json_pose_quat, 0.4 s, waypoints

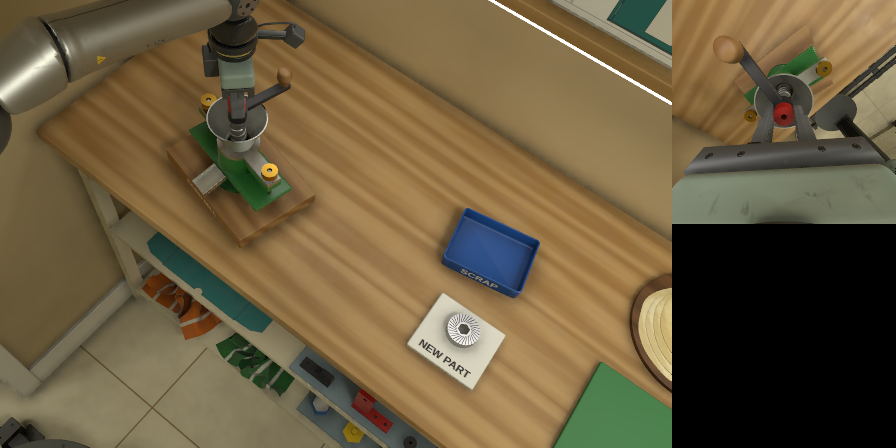R 716 -2 230, -1 0 -100, -68 -73 1, 28. Base. Camera 228 -472 1052, 44 23 -87, 60 -79 10
{"arm": {"position": [0.716, -0.002, 0.230], "rotation": [0.002, 0.931, -0.364, -0.002], "gripper": 0.028}, "base": [0.000, 0.000, 0.000]}

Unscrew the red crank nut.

{"arm": {"rotation": [0.003, 0.997, 0.079, -0.001], "gripper": 0.000}}
